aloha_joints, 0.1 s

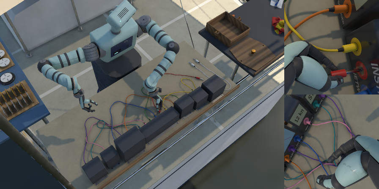R joints 134 131 -109 123 -104 79 -77, 443 -419 220, 56 66 -50, 18 -68 -71, 18, tips 13 18 105, 13 61 105, 5 36 62. L joints 102 27 -91 84 -145 79 11, 623 -54 38, 71 -54 -46, 1 -64 77, 3, tips 12 -28 104, 13 -51 105, 6 -37 56. Torso joints 169. Base. Camera 1297 -641 1628, -45 30 -84, 60 80 -3
[1.782, 0.465, -1.586, 1.471, -2.532, 1.372, 0.196, 0.04, 0.012, -0.028, 0.104, 0.013, -0.051, 0.105, 0.006, -0.037, 0.056, 2.340, 2.282, -1.894, 2.149, -1.818, 1.371, -1.348, 0.22, 0.013, 0.018, 0.105, 0.013, 0.061, 0.105, 0.005, 0.036, 0.062, 0.169, 0.000, 0.000, 0.000]

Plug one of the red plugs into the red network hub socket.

[1.781, 0.459, -1.583, 1.447, -2.526, 1.363, 0.183, 0.00, 0.014, -0.033, 0.103, 0.014, -0.046, 0.104, 0.006, -0.038, 0.055, 2.340, 2.281, -1.896, 2.148, -1.818, 1.370, -1.348, 0.22, 0.012, 0.018, 0.105, 0.012, 0.061, 0.105, 0.005, 0.037, 0.062, 0.169, 0.000, 0.000, 0.000]
